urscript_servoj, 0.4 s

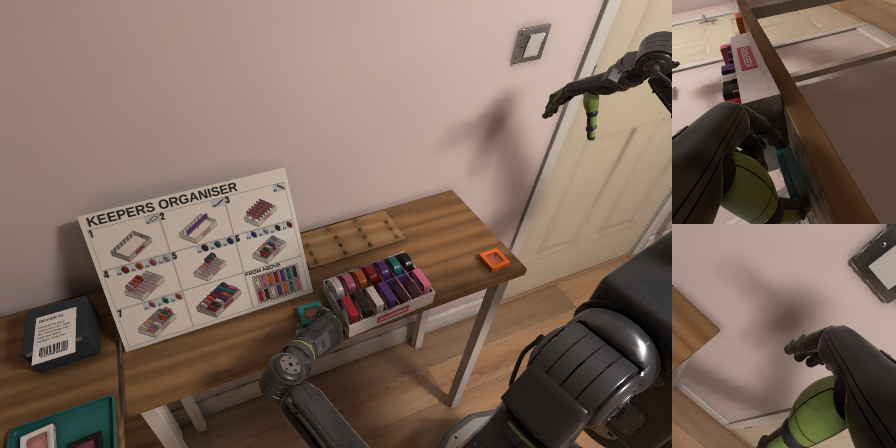R joints 72 65 -33 114 -107 102 -144, 450 -332 1078, 0 0 -100, 100 0 0, 96, tips 15 -12 123, 21 106 124, 4 106 125, -13 107 122, -28 104 102. L joints -2 42 14 92 103 -71 -141, 469 355 797, 84 -21 -51, 24 97 0, 32, tips 15 -13 124, 15 -76 125, 7 -44 65, -10 -41 58, -21 -40 52. Torso joints 355. Base. Camera -24 613 1621, 61 -39 -69, -54 -84 -1
servoj([1.2502, 1.1275, -0.5732, 1.9839, -1.8749, 1.7828, -2.5113]) # right
rq_move(0) # right
set_thumb([0.015, -0.012, 0.123]) # right
set_index([0.021, 0.106, 0.124]) # right
set_middle([0.004, 0.106, 0.125]) # right
set_ring([-0.013, 0.107, 0.122]) # right
set_little([-0.028, 0.104, 0.102]) # right
servoj([-0.0316, 0.7345, 0.2410, 1.6005, 1.7911, -1.2319, -2.4633]) # left
rq_move(169) # left
set_thumb([0.015, -0.013, 0.124]) # left
set_index([0.015, -0.076, 0.125]) # left
set_middle([0.007, -0.044, 0.065]) # left
set_ring([-0.010, -0.041, 0.058]) # left
set_little([-0.021, -0.040, 0.052]) # left
set_torso([0.355])
set_base([0.000, 0.000, 0.0000])

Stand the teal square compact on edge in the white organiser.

servoj([-0.0248, 0.7977, 0.2773, 1.7325, 1.7928, -1.2235, -2.2514]) # left
rq_move(208) # left
set_thumb([0.016, -0.029, 0.122]) # left
set_index([0.016, -0.061, 0.123]) # left
set_middle([0.007, -0.045, 0.063]) # left
set_ring([-0.011, -0.042, 0.057]) # left
set_little([-0.021, -0.041, 0.051]) # left
set_base([0.000, 0.000, 0.0001])
